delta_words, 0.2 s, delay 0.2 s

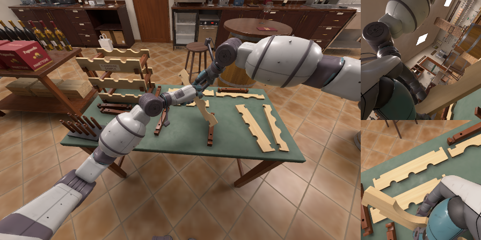R 66 404 557, -74 66 -12, 48 65 58, 8, tips 22 42 152, 31 70 154, 6 72 154. L 81 418 504, 50 62 60, -73 67 -9, 29, tips 21 -29 154, 30 -79 155, 6 -79 154. Base. Head 5 50. Camera 594, 0 77 64, 100 0 0

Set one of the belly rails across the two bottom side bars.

R right 0 close 8t503525491i499483493m500492496 L left 6 up 8 near 6 tipaway 0 open 15t500507499i500489500m500489500 B500500500 E500500
